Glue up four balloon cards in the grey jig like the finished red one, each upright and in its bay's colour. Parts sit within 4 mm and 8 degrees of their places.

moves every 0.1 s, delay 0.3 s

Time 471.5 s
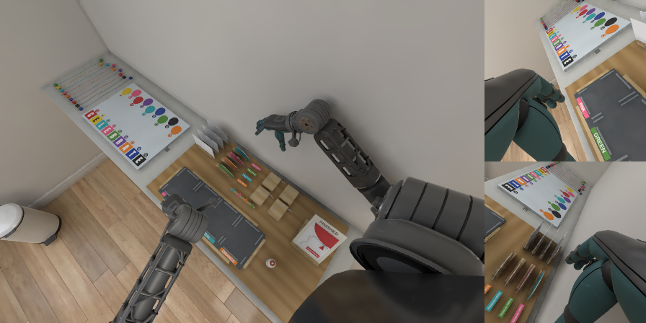C563 R527653350500600499423500564096t515488623i521606624m504606625r487607622e607635278 L451670289500600499577499436096t515512623i521394624m504394625r487393622e433628189 E450562

hold
R499504495 L494501496
R497510486 L485502489
R493521473 L471505478
R490530461 L459508469
R489535453 L450510463e478488453
R488536451 L448510461e479484452
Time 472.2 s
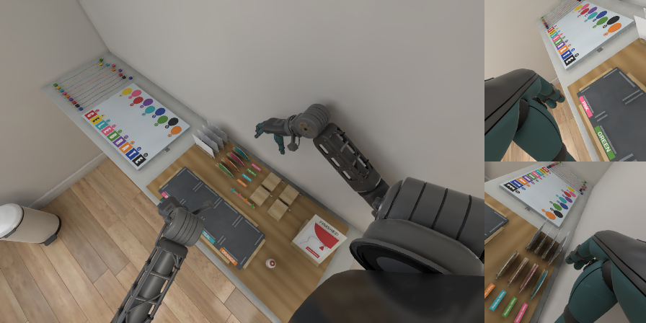C563 R526656347500600499424500564096t515488623i521606624m504606625r487607622e607636276 L448670286500600499577499436096t515512623i521394624m504394625r487393622e432628187 E450562

R488537452 L449509463e483483454
R488537452e502495459 L453509465e488485458
R489535454e508491471 L461507471e491486467
R490533457e509490478 L472505479
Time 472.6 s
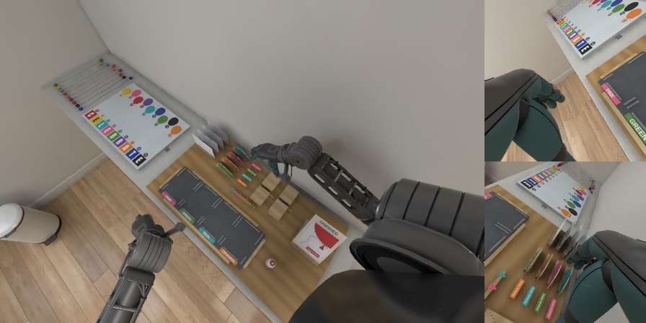C563 R521670328500600499424500564096t515488623i521606624m504606625r487607622e609637259 L428674271500600499577499436096t515512623i521394624m504394625r487393622e424624169 E450562

R492527465e509490488 L484503489
R494521473e506494493
R496511485e503497496 L499500500
R498505494e500499497
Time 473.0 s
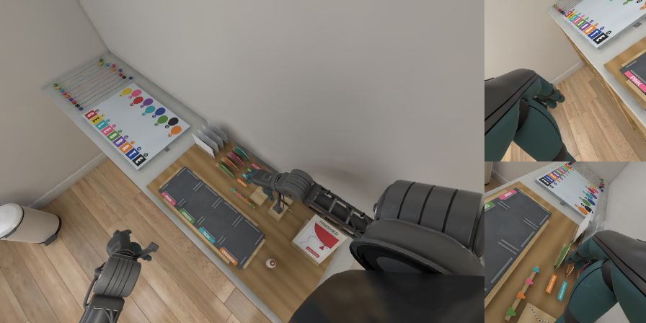C563 R517684310500600500424500564096t515488623i521606624m504606625r487607622e611633246 L413677261501600499577499436096t515512623i521394624m504394625r487393622e420618155 E450562

Re500499499
hold
hold
hold
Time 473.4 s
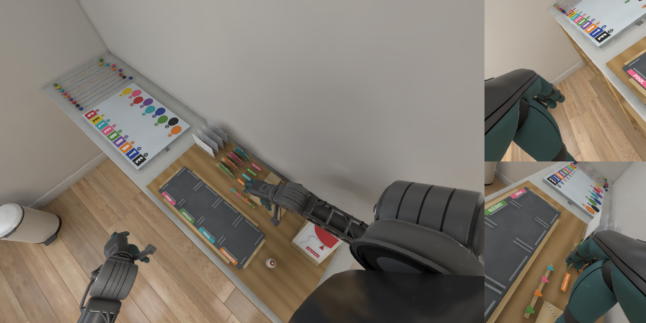C563 R515688304500600500423500564096t515488623i521606624m504606625r487607622e612632243 L412677260500600499577499436096t515512623i521394624m504394625r487393622e420617154 E450562

B500500499
B503500491
B509500478
B516500463
B522501449
R500500500 B526502437
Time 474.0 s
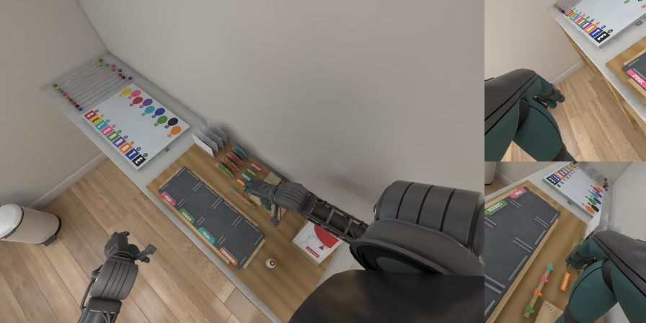C563 R516688304500600499424500565096t515488623i521606624m504606625r487607622e612632243 L413677261501600499577499436096t515512623i521394624m504394625r487393622e419617154 E450562

B530502429
L500500500 B532504424
B532507422
B531508423
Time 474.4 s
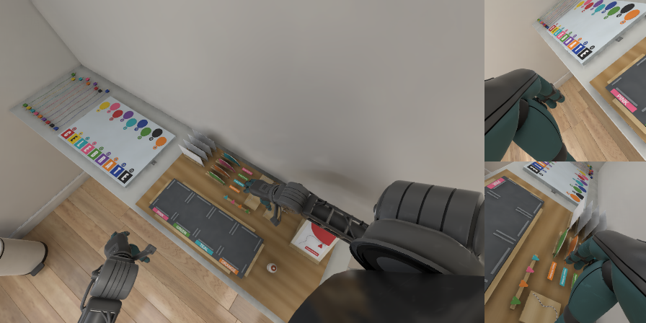C563 R515687306500600499426500567096t515488623i521606624m504606625r487607622e609631242 L410676266500600499575499433096t515512623i521394624m504394625r487393622e414617159 E450562

B529508429
B525509437
B519509448
B514507461
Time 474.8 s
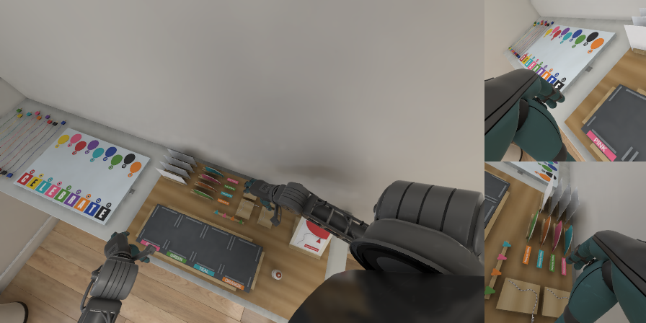C563 R519691304500600499426500567096t515488623i521606624m504606625r487607622e614634241 L414680263500600499575499434096t515512623i521394624m504394625r487393622e418620157 E450562

B508504476
B504502489
B504502489
B508505478
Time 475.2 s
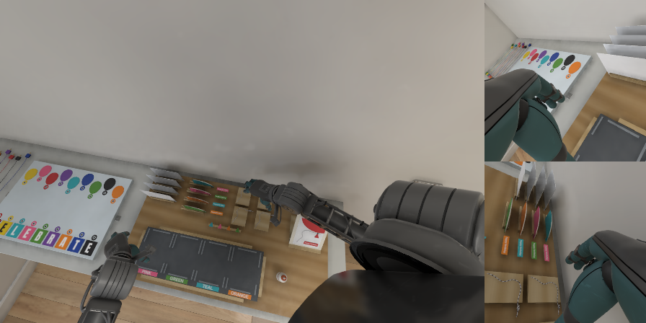C562 R514688306500600499425500566096t515488623i521606624m504606625r487607622e609631244 L410677264500600499575499434096t515512623i521394624m504394625r487393622e415617158 E450562

B514508461
B519512447
B523515436
B525518428
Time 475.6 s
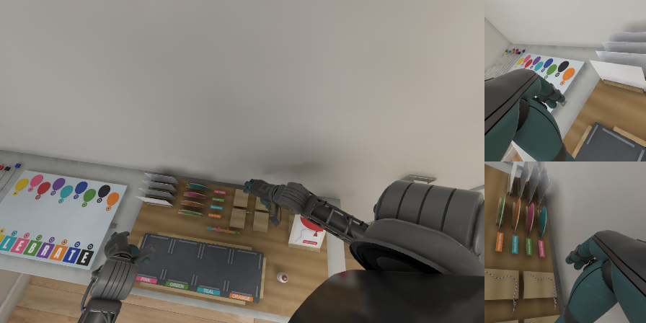C563 R516684302500600499425500567096t515488623i521606624m504606625r487607622e610628238 L411673261501600499575499434096t515512623i521394624m504394625r487393622e414613157 E450562

B525521423
B524523422
B523522424
B520521430
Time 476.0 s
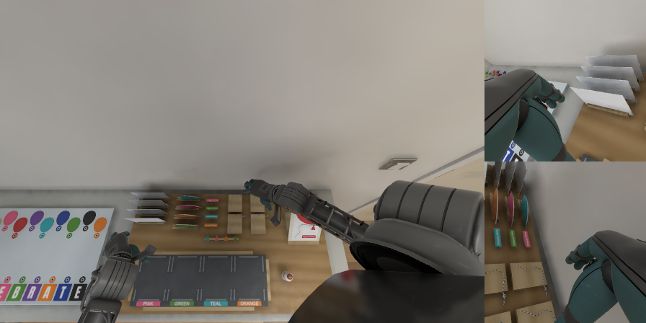C562 R516686311500600499426500567096t515488623i521606624m504606625r487607622e611630247 L412676270500600499575499434096t515512623i521394624m504394625r487393622e415616164 E450562

B516520439
B512517452
B508512466
B503505481
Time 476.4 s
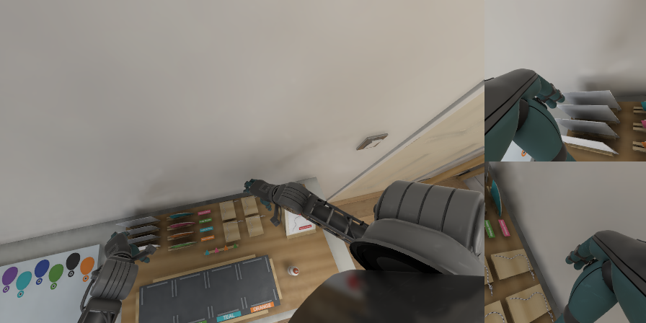C563 R516688305500600499425500566096t515488623i521606624m504606625r487607622e612632242 L413677263500600499575499434096t515512623i521394624m504394625r487393622e417618156 E450562

hold
hold
hold
hold
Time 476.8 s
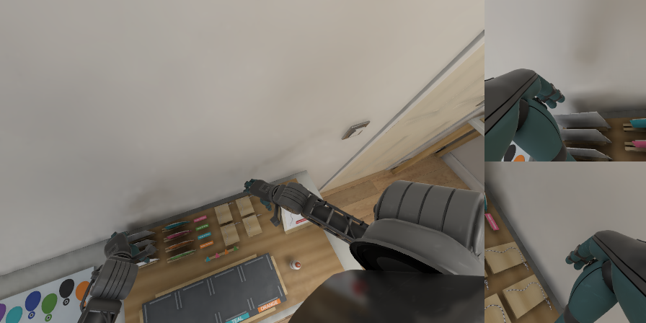C563 R517687305500600499424500565096t515488623i521606624m504606625r487607622e613631244 L414677261500600499577499436096t515512623i521394624m504394625r487393622e420617155 E450562

hold
hold
R500505500e500505500 L500505500e500505500
R500513500e500513500 L500513500e500513500
R500522500e500520500 L500522500e500521500
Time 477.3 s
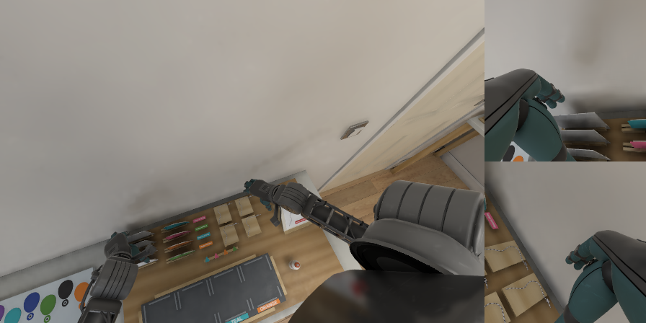C563 R515684300500600499423500564096t515488623i521606624m504606625r487607622e612628240 L412673255501600499577499437096t515512623i521394624m504394625r487393622e420613149 E450562

R500525500e500523500 L500525500e501523500
R500524500e500522500 L500524500e500523500
R500518500e500522500 L500518500e499521500
R500509500e501514500 L500509500
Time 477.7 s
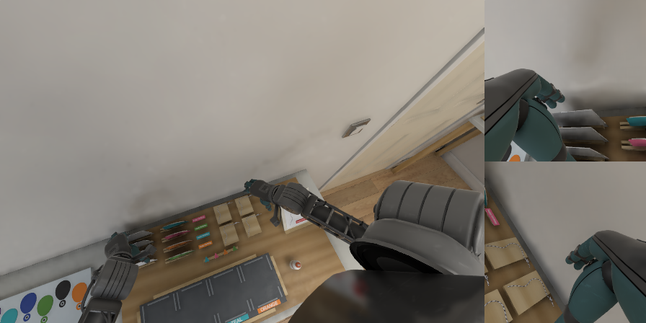C562 R516690307500600499423500564096t515488623i521606624m504606625r487607622e613634246 L413679263501600499577499436096t515512623i521394624m504394625r487393622e420620156 E450562

hold
R500500500
L500501500
hold
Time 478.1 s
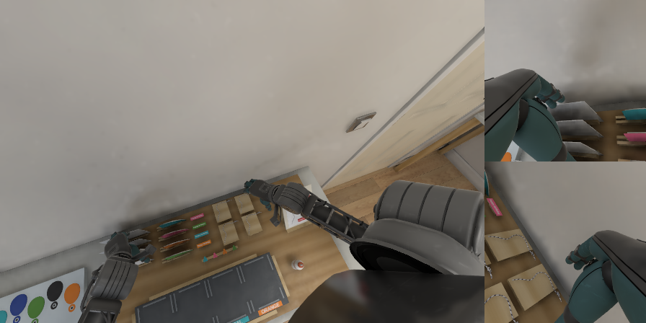C563 R514687306500600499424500564096t515488623i521606624m504606625r487607622e610631245 L411676262501600499577499436096t515512623i521394624m504394625r487393622e417617155 E450562

hold
E513502
E539505
E574509
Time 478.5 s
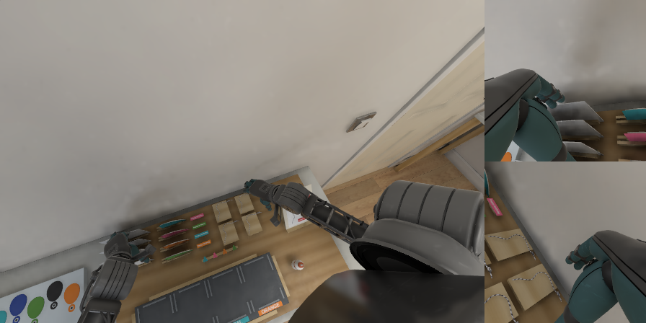C562 R514687306500600499424500564096t515488623i521606624m504606625r487607622e610631245 L411676262501600499577499436096t515512623i521394624m504394625r487393622e418616155 E450562

E608513
E631516
E639517
E632516
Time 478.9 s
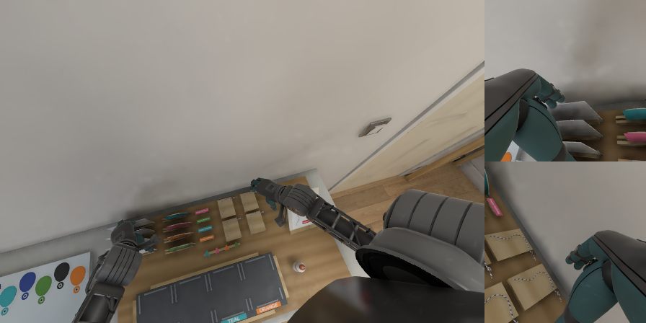C563 R521683304500600499429500570096t515488623i521606624m504606625r487607622e612627236 L414673269500600499571499430096t515512623i521394624m504394625r487393622e413613162 E457563

E609513
E573509
hold
hold
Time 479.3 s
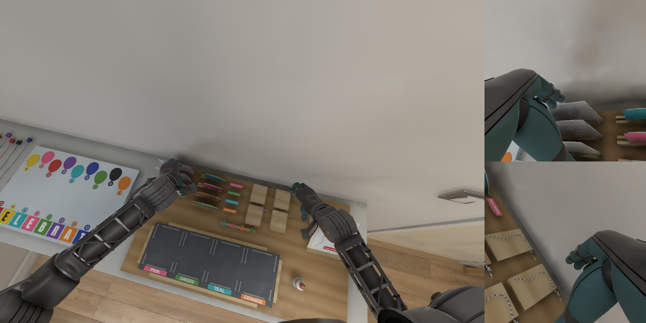C567 R551684287500600500472500596096t515488623i521606624m504606625r487607622e597628183 L441673308500600499528499404096t515512623i521394624m504394625r487393622e387613216 E488567

hold
hold
hold
hold
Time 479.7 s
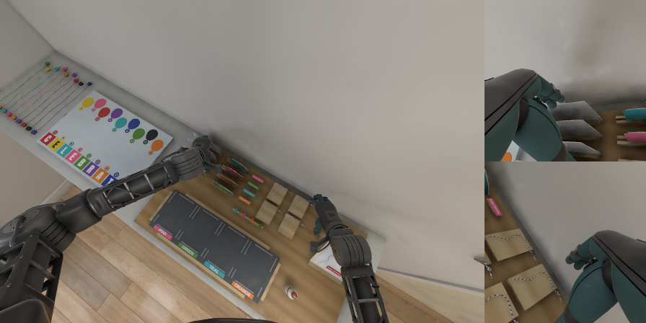C569 R566684268499600500505500600096t515488623i521606624m504606625r487607622e577628154 L469673322500600499496499400096t515512623i521394624m504394625r487393622e388613252 E502569

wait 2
Ri501500500r500487501
Ri502500500m501500500r500460494
Ri502500500m502500500r502440468
Rm502500500r503452451
Rr503479455
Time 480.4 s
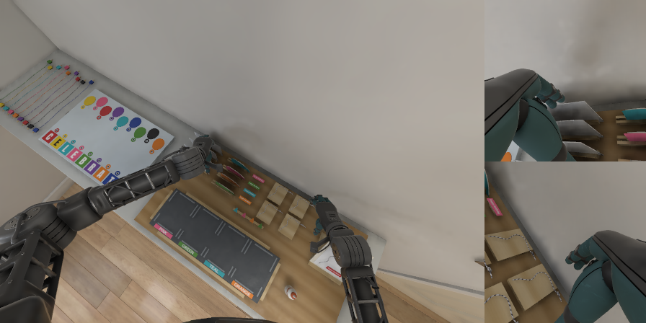C569 R567684267499600500506500600096t515488623i522605624m504606625r487597623e576628153 L469673323500600499495499400096t515512623i521394624m504394625r487393622e389613253 E503569

hold
Rr500500492
Rr500500498
Lm500503500
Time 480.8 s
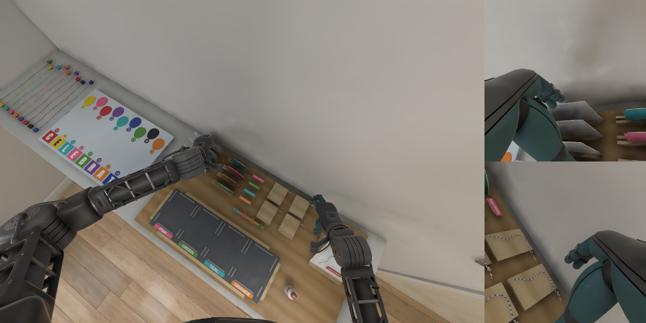C569 R567684267499600500506500600096t515488623i523606624m506606625r490540571e576628153 L469673323500600499495499400096t515512623i521394624m504394625r487393622e389613253 E503569

Li498500500m500520498r500513502
Li496500500m500547483r501546492
Li495500500m502554459r502560468
Lm503537455r502547450
Li498500500m502513470r502519460
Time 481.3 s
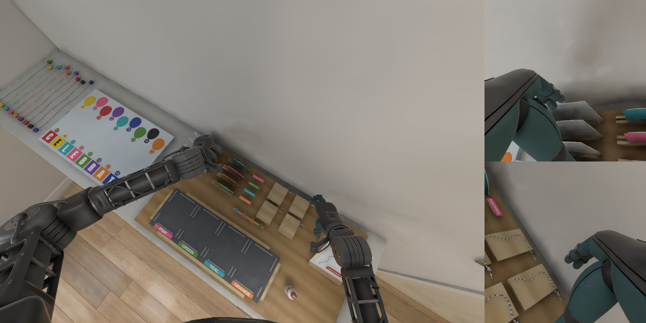C569 R567684267499600500506500600096t515488623i523606624m506606625r490540567e576628153 L469673323500600499495499400096t515512623i521394624m504401625r487397622e389613253 E503569

Lr501504480
Lm500500496r500501493
Rt500502501i500497501m500498500 Lt500498501i500502501r500499495
R499495495499498497500t500512501i500485501m500488500 L496500501500503500500t500488501i500511501r500499496
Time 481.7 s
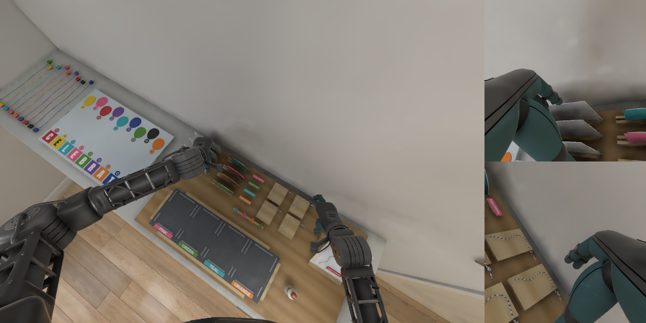C569 R567684267499600500506500600096t515488623i523606624m506606625r490540567e576628153 L469673323500600499495499400071t515512623i516396624m506456578r490460576e389613253 E503569

R498489489496494493500t500511501m500488500 L490499502500508500500i500512501
R497487483493488486500t500513500i501490500m500488500 L480503503500516500500t500488501i500513500
R495490482490484480500t500512500i501491500m500488500 L471509504500523500500i500512500
R492494481489481477500t500506500i500496500m500490500 L466514505500526500500t500494499i500513500
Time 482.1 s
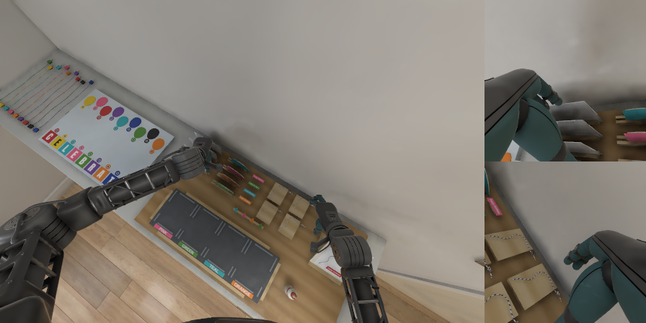C569 R567683266501600499505501600093t515492624i523599626m506602625r490540567e576627153 L469673323500600499494499400067t515509624i515400625m506456574r490460567e388613253 E503569

R489498482488480476500t500505500i500496500m500495500 L466514505500526500500t500491499i500512500
R486498481487479476500t500506500r500500499 L473511505500521500500t500490500i500512500
R482496478487479476500t500501500i500499500m500499500 L480508503501515500500t500490500i500512500
R479492472487478476500t500507500i500497500m500495500 L490504502501508500500t500490500i500505500
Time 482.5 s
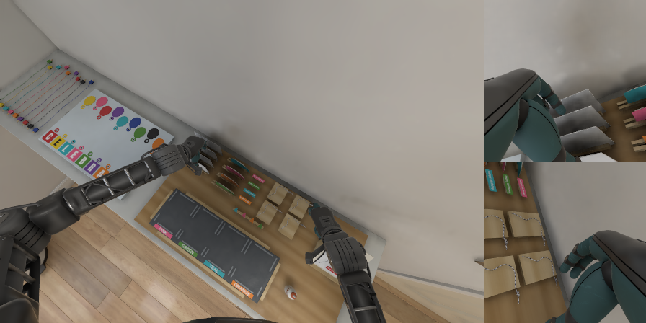C569 R565679259526596490486514598063t515507624i524585626m506586625r490540567e581626153 L459676324499600499466499406045t515496625i515417625m506456574r490460566e379606249 E503569

R477489466486478476500t500499500i500499500m500499500 L496502501500503500500t500491500i500505500
R476484460485477475500 Lt500490500
R477480455485476475500 L500500500t500496499i500506499
R481475449484475474500t500499500e495492487 Lt500499500i500501500
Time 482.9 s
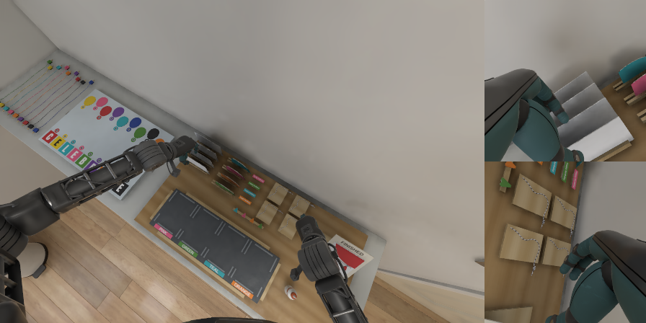C569 R560677249560579487467539586057t515511624i524584626m506583625r490540566e584628157 L450680326499600500446500416025t515483625i515431625m506456574r490460566e374600248 E503569

R487471445484474474500e490482473 Lt500494499i500506499
R494468444483473473500e492472464 Lt501481495i502516495m500500497r500500497
R503466445483473472500e506470470 Lt500499500i500499500m500500501r500499500
R512465451482472470500 Lt500504502i499492502m500500501r500500501
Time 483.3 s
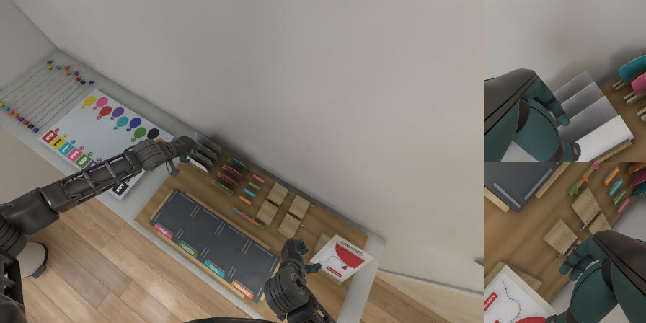C569 R552668232586551499460568562058t515510624i524583626m506583625r490540566e583628156 L450680326499600500445499416016t515476624i516435625m506456574r490460566e374600248 E503569

R519465457482470469500
R524467466482469468500
R528470475482469467500 Lt500501500
R528473486483469466500
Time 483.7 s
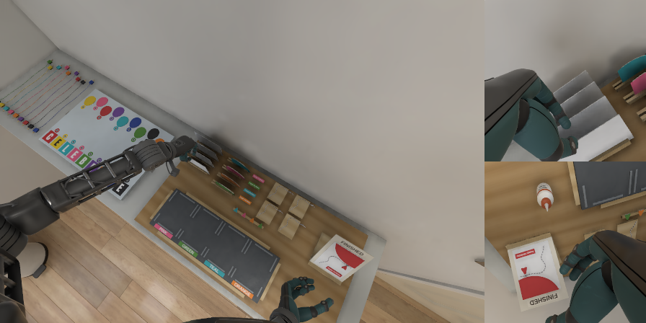C569 R552653211594518527474592528058t515510624i524583626m506583625r490540566e586616145 L450680326499600500445499416008t515470624i516438625m506456574r490459566e375600248 E503569

R526476494483468466500
R517489494484468465500
R508506490486468465500e526490518
R501520487488469466500e518498517
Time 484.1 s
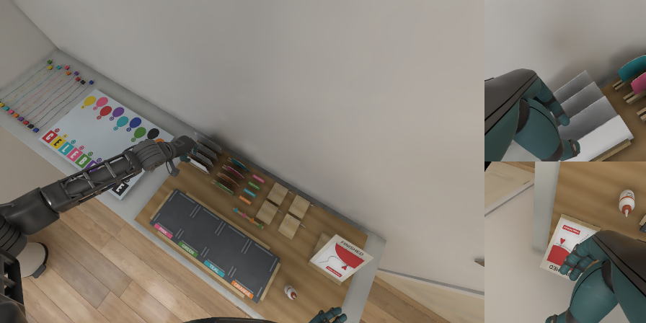C569 R562639202575491565512599500058t515510624i524583626m506583625r490540566e603604145 L450680326499600500445499416013t515473625i515434625m506456574r490460566e374600248 E503569

R500526488489470467500
R499530489491471468500
R499533489492471469500
R500535490494471470500
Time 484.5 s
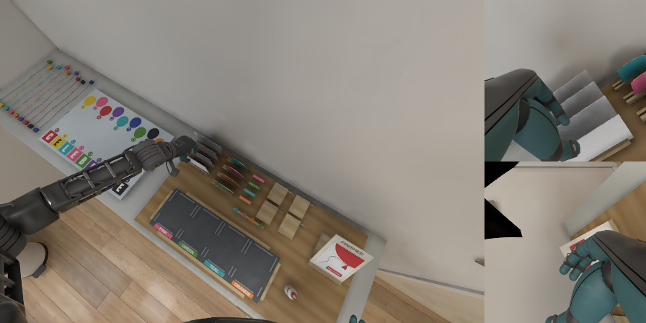C569 R565639199530481593559581497058t515510624i524583626m506583625r490540566e615598152 L450680326499600500445499416013t515473625i515434625m506456574r490460566e374600248 E503569

R500537489496471471500
R501540488499472472500
R501542488500473474500
R502541488502474476500
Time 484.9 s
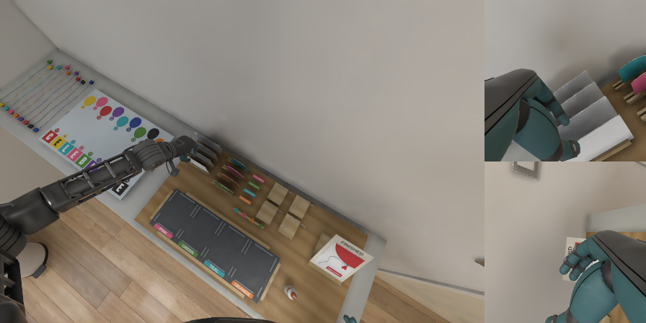C569 R562652195482489598585549520058t515510624i524583626m506583625r490540566e619598156 L450680326499600500445499416013t515473625i515434625m506456574r490460566e374600248 E503569

R503539487503475479500
R502532489502479483500
R502523492501485488500
R501513496501492493500
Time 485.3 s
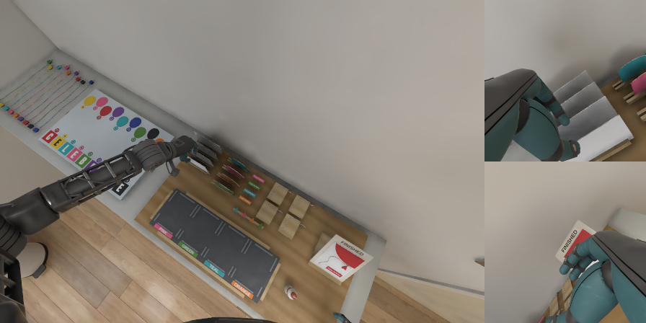C569 R561669189445503583583516554058t515510624i524583626m506583625r490540566e619601159 L450680326499600500445499416013t515473625i515434625m506456574r490460566e374600248 E503569

hold
hold
hold
L498509500t500496500i500503500
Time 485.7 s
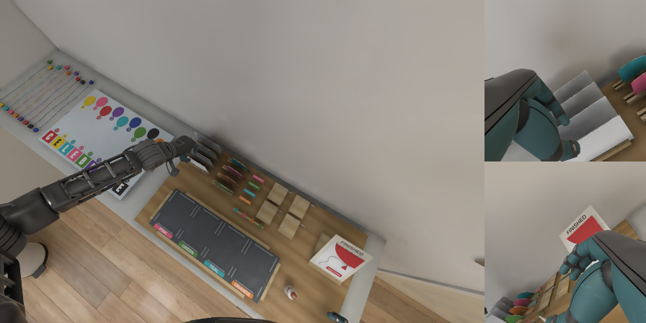C569 R561680185429513569569500572058t515510624i524583626m506583625r490540566e619604161 L450680326499600500445499416013t515473625i515434625m506456574r490460566e374600248 E503569

L496516500t500494500i500505500
L496518500t500494500i500505500
L497512500t500495500i501506500
L498506500t500495500i501506500
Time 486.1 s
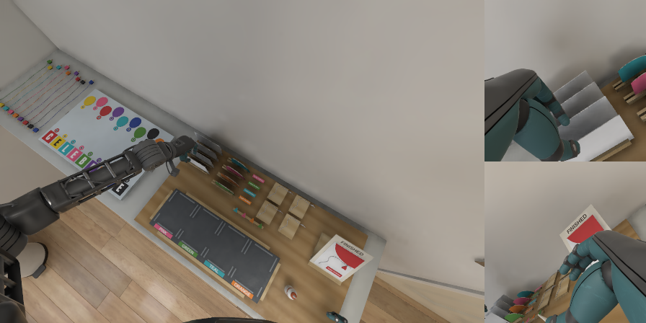C569 R561680185429513569569500572058t515510624i524583626m506583625r490540566e619604161 L450682326499600500445499416010t515471625i515436626m506456574r490460566e375601248 E503569

L500502500t500495500i501506500
Lt499495500i500506500
Lt499495500i500506500
Lt500498499i500503499
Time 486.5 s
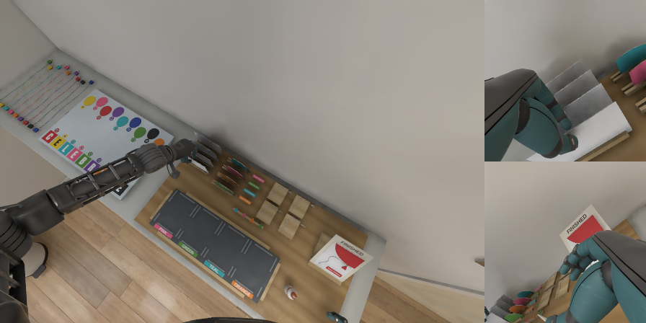C569 R561680185429513569570500572058t515510624i524583626m506583625r490540566e619604161 L448686326499600499445499416001t515465625i516442626m506456574r490460566e376602248 E503569

Lt501493498i501507498m500500498r500500498
Lm500500497r500500497
Lm500500497r500500497
Li501507498m500500497r500500497
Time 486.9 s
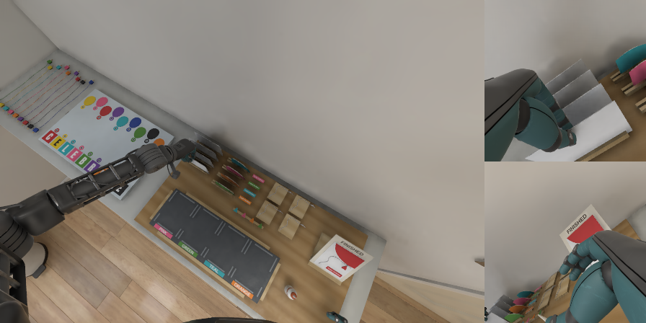C569 R561680185429513569570500572058t515510624i524583626m506583625r490540566e619604161 L449686326499600500445499416000t515461625i516447626m506456574r490460566e376602248 E503569

Lm500500497r500500497
Lm500500497
Lm500500497r500499498
L500498500
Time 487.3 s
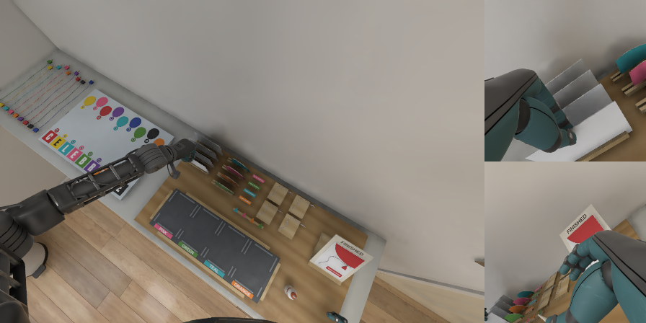C569 R561680185429513569570500572058t515510624i524583626m506583625r490540566e619604161 L449686326499600500445499416000t515460625i517448626m506456570r490460562e376602248 E503569

L499488498
L499478493
L498475474499502501500e484481489
L501480454499505503500
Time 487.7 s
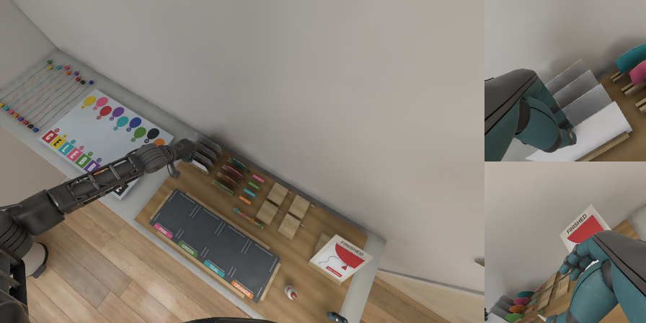C569 R561680185429513569570500572058t515510624i524583626m506583625r490540566e619604161 L449686326499600500445499416000t515460625i517448626m506456567r490459560e375601248 E503569

L511489445498511506500
L524496446498516508500
L533500451498519509500
L535503452497520510500
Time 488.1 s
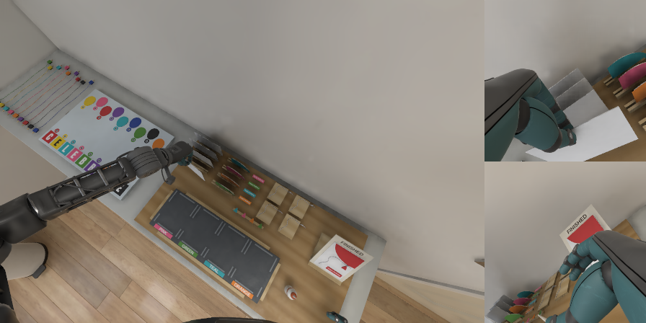C569 R561680185429513569570500572058t515510624i524583626m506583625r490540566e619604161 L448677317498600499443498418000t515460625i517448626m506456567r490459559e370596243 E503569

L536504454497520511500
L537503455497521511500
L537504454497521511500e523519520
L536504454497521511500e528520522
